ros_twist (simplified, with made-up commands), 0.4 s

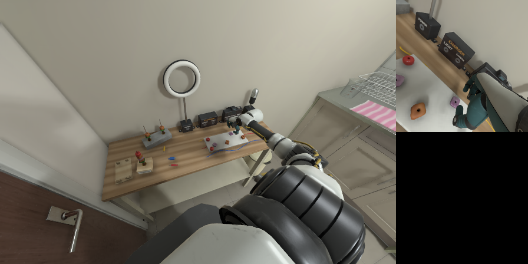R 416 -592 45, 0 2 -100, 99 -14 0, 21, tips 17 22 107, 17 71 107, 6 44 74, -10 40 66, -22 39 59. Base. Head -36 47. Camera 54 -53 697, 55 -39 -74, -59 -81 0

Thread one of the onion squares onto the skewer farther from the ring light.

twist: {linear: {x: 0.000, y: 0.001, z: -0.009}, angular: {x: 0.00, y: 0.00, z: 0.00}}
gripper: {position: 0.021}
thumb: {thumb_x: 0.000, thumb_y: 0.000, thumb_z: 0.000}
index: {index_x: 0.000, index_y: 0.000, index_z: 0.000}
middle: {middle_x: 0.000, middle_y: 0.000, middle_z: 0.000}
ring: {ring_x: 0.000, ring_y: 0.000, ring_z: 0.000}
little: {little_x: 0.000, little_y: 0.000, little_z: 0.000}
cmd_vel: {linear: {x: 0.000, y: 0.000}, angular: {z: 0.000}}
head: {pan: 0.00, tilt: 0.00}
